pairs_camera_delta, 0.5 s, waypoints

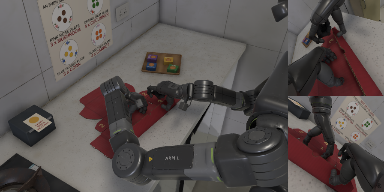R 50 26 1137, -40 54 74, -75 -66 8, 29, tips 16 17 107, 16 79 108, 6 43 75, -10 40 66, -21 39 59. L -29 82 1127, -1 78 62, -63 48 -61, 64, tips 14 -7 124, 20 -87 125, 4 -86 125, -13 -87 121, -28 -89 109. Base. Camera 777, 0 -79 -62

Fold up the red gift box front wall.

R: position x=-20 y=+6 z=+29 rotation rx=-4.1 ry=+3.9 rz=-5.0 grip=+1 thumb thumb_x=-3 thumb_y=+0 thumb_z=+0 index index_x=+0 index_y=+0 index_z=+0 middle middle_x=+0 middle_y=+0 middle_z=+0 ring ring_x=+0 ring_y=+0 ring_z=+0 little little_x=+0 little_y=+0 little_z=+0 | L: position x=+1 y=+14 z=+5 rotation rx=-1.3 ry=+0.1 rz=+0.4 grip=-1 thumb thumb_x=+1 thumb_y=-1 thumb_z=+0 index index_x=+2 index_y=+1 index_z=+0 middle middle_x=+0 middle_y=+0 middle_z=+0 ring ring_x=+0 ring_y=-1 ring_z=+0 | base forward=+0 left=+0 turn_left=+0.0
